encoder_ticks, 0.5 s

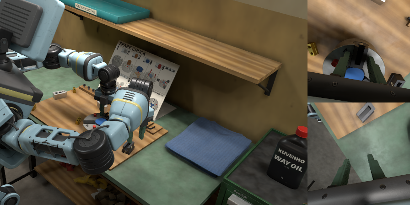R joints 155 69 -108 104 -75 101 127, 464 -405 161, 0 0 -100, 100 -3 0, 41. L joints 130 -11 -92 61 100 -91 99, 519 -121 83, 0 0 -100, 47 -88 0, 41. Torso joints 350. Base. Camera -164 -1168 893, 58 64 -50, 78 -62 11
3813,2830,814,3231,1194,3193,3488,41,3529,1925,998,2736,3180,1014,3180,41,350,0,0,2048

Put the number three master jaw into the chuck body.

3779,2802,822,3236,1188,3162,3263,45,3552,1953,1018,2754,3193,988,3174,41,352,0,0,2048
